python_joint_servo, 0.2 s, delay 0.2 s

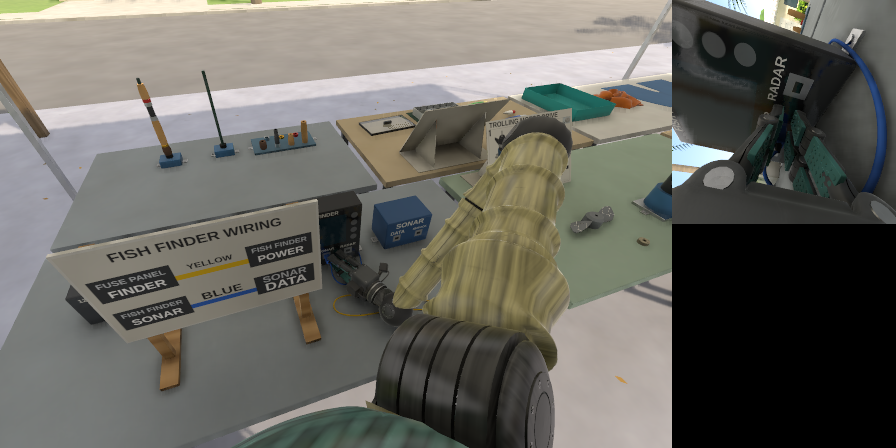R joints 148 83 -38 127 117 -82 55, 467 -563 46, 98 -21 -3, -2 2 -100, 13. Torso joints 632. Base. Head -53 42. Camera 100 -68 747, 45 -59 -67, -80 -60 0
arm.servo_j([2.581, 1.450, -0.656, 2.214, 2.036, -1.426, 0.960])
arm.gripper.move(0.013)
torso.move(0.632)
base.move(0.000, 0.000, 0.000)
head.move(-0.927, 0.733)

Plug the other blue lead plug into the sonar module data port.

arm.servo_j([2.581, 1.454, -0.654, 2.214, 2.036, -1.424, 0.957])
arm.gripper.move(0.026)
head.move(-0.925, 0.734)
